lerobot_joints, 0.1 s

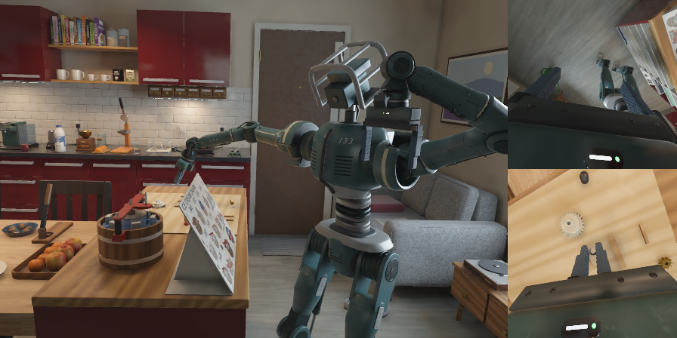R joints 60 98 -81 54 -77 51 5, 278 -826 130, 26 -32 -91, -76 -65 1, 14. L joints 155 67 -117 108 -56 115 -137, 324 339 424, 0 0 -100, 0 -100 0, 110. Torso joints 481. Base. Camera 1095 813 564, -61 -77 -20, -79 62 3
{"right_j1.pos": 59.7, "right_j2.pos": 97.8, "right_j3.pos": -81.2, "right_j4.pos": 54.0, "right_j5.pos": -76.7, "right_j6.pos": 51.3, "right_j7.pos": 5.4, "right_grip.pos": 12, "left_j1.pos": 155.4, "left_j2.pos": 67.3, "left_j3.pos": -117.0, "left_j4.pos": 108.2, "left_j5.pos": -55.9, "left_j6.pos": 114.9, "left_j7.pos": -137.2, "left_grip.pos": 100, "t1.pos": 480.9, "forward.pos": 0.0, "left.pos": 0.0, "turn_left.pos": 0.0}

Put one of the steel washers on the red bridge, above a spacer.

{"right_j1.pos": 59.7, "right_j2.pos": 97.7, "right_j3.pos": -81.2, "right_j4.pos": 53.8, "right_j5.pos": -76.6, "right_j6.pos": 51.4, "right_j7.pos": 5.3, "right_grip.pos": 0, "left_j1.pos": 155.4, "left_j2.pos": 67.3, "left_j3.pos": -116.9, "left_j4.pos": 108.3, "left_j5.pos": -55.8, "left_j6.pos": 114.9, "left_j7.pos": -137.1, "left_grip.pos": 100, "t1.pos": 480.9, "forward.pos": 20.8, "left.pos": 16.4, "turn_left.pos": -1.5}
